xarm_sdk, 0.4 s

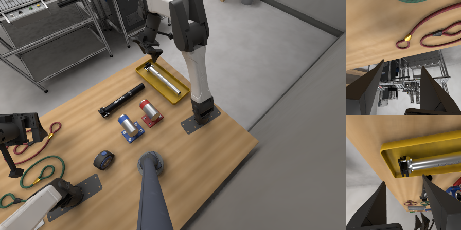R 462 -257 87, -3 47 -88, -97 -21 -8, 75. L 310 313 110, 58 -16 -80, 44 89 15, 75. Camera -108 -33 624, 37 -24 -90, -54 -84 0
right.set_servo_cartesian([461.8, -256.5, 86.6, -174.8, 27.8, -75.3])
right.set_gripper_position(845)
left.set_servo_cartesian([310.3, 313.4, 109.8, 169.5, 35.8, 147.4])
left.set_gripper_position(850)

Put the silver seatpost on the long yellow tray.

right.set_servo_cartesian([455.0, -273.6, 143.5, -167.1, 26.6, -71.9])
left.set_servo_cartesian([310.4, 313.3, 109.8, 169.5, 35.8, 147.3])
